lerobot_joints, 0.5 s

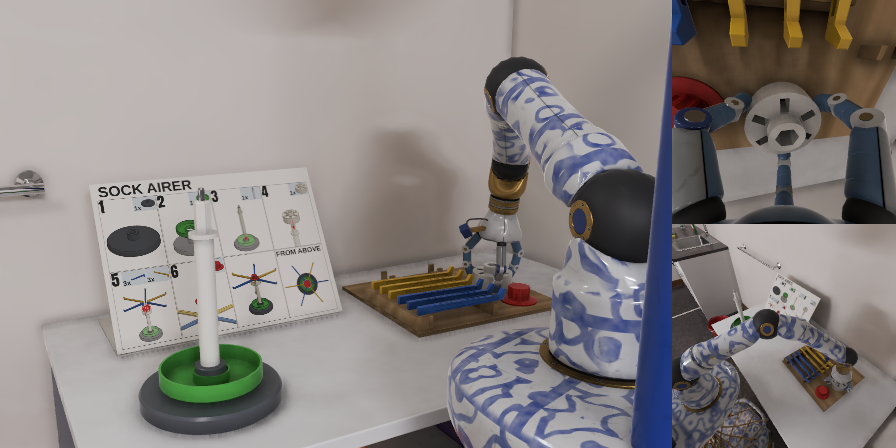R joints 32 61 -25 68 35 50 -20, 515 -430 790, 16 -5 -99, 69 -71 15, 77, tips 0 -48 147, 39 23 147, -40 23 147. Torso joints 491. Base. Camera -266 741 1217, 72 -66 -22, -68 -73 -1
{"j1.pos": 31.6, "j2.pos": 60.7, "j3.pos": -25.5, "j4.pos": 67.9, "j5.pos": 35.2, "j6.pos": 49.9, "j7.pos": -19.8, "grip.pos": 54, "thumb_x.pos": 0.0, "thumb_y.pos": -48.3, "thumb_z.pos": 146.5, "index_x.pos": 39.1, "index_y.pos": 22.5, "index_z.pos": 146.5, "middle_x.pos": -40.0, "middle_y.pos": 23.3, "middle_z.pos": 146.7, "t1.pos": 491.0, "forward.pos": 0.0, "left.pos": 0.0, "turn_left.pos": 0.0}

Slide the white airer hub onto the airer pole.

{"j1.pos": 31.3, "j2.pos": 56.9, "j3.pos": -25.6, "j4.pos": 69.6, "j5.pos": 34.4, "j6.pos": 51.1, "j7.pos": -20.7, "grip.pos": 43, "thumb_x.pos": 0.0, "thumb_y.pos": -30.7, "thumb_z.pos": 143.5, "index_x.pos": 16.9, "index_y.pos": 9.9, "index_z.pos": 140.2, "middle_x.pos": -18.7, "middle_y.pos": 10.6, "middle_z.pos": 141.0, "t1.pos": 491.0, "forward.pos": 0.2, "left.pos": 0.2, "turn_left.pos": 0.0}
